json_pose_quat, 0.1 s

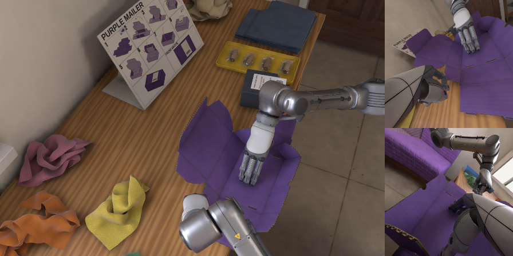R 683 -35 796, 1 4 -100, 2 100 4, 104, tips 9 -12 132, 25 113 135, 7 112 135, -11 113 132. L 765 212 807, 4 -6 -100, -50 86 -7, 0, tips 27 -85 102, 23 -118 133, 6 -43 71, -11 -41 63. Base. Camera 558 685 1832, 28 -58 -77, -91 -43 -1
{"right": {"position": [0.683, -0.035, 0.796], "rotation": [0.007, 0.010, 1.000, 0.018], "gripper": 0.104, "thumb": [0.009, -0.012, 0.132], "index": [0.025, 0.113, 0.135], "middle": [0.007, 0.112, 0.135], "ring": [-0.011, 0.113, 0.132]}, "left": {"position": [0.765, 0.212, 0.807], "rotation": [0.012, -0.259, 0.965, -0.032], "gripper": 0.000, "thumb": [0.027, -0.085, 0.102], "index": [0.023, -0.118, 0.133], "middle": [0.006, -0.043, 0.071], "ring": [-0.011, -0.041, 0.063]}, "base": [0.000, 0.000, 0.000]}

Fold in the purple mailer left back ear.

{"right": {"position": [0.682, -0.036, 0.780], "rotation": [-0.002, 0.010, 1.000, 0.011], "gripper": 0.093, "thumb": [0.010, -0.006, 0.133], "middle": [0.006, 0.115, 0.136], "ring": [-0.011, 0.114, 0.132]}, "left": {"position": [0.745, 0.212, 0.809], "rotation": [0.008, -0.249, 0.968, -0.024], "thumb": [0.027, -0.085, 0.103], "index": [0.032, -0.120, 0.130], "middle": [0.006, -0.043, 0.070]}}
